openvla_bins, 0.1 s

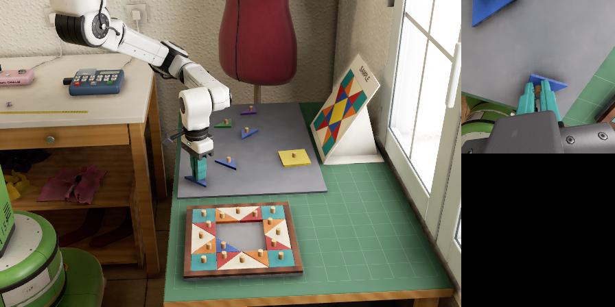R -91 58 1644, 3 86 51, 58 40 -71, 11. Base. Camera 1652, -3 -86 -51

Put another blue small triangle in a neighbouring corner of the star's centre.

129 123 122 128 134 132 0 128 128 128
